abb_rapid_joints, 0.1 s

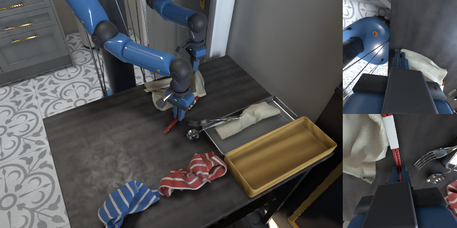R joints -29 28 66 0 -93 -87, 536 37 19, 0 0 -100, 90 43 0, 11. L joints 5 -19 121 0 -102 83, 318 235 19, 0 0 -100, 100 -4 0, 3. Torso joints 650. Base. Camera 1106 -290 790, -58 30 -76, 46 89 -1
T_ROB_R: MoveAbsJ [-29.1,27.8,65.7,-0.2,-93.5,-86.6], vmax, fine, tool0;
T_ROB_R: g_MoveTo 10.7;
T_ROB_L: MoveAbsJ [4.7,-18.6,121.3,0.0,-102.5,83.0], vmax, fine, tool0;
T_ROB_L: g_MoveTo 2.7;
Set_torso [650.0];
Set_base [0.0,0.0,0.0];

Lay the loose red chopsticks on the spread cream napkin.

T_ROB_R: MoveAbsJ [-28.5,27.7,66.0,-0.2,-93.7,-88.2], vmax, fine, tool0;
T_ROB_R: g_MoveTo 7.0;
T_ROB_L: MoveAbsJ [4.7,-18.5,121.1,0.0,-102.4,83.0], vmax, fine, tool0;
T_ROB_L: g_MoveTo 4.8;
Set_base [0.0,0.1,0.0];
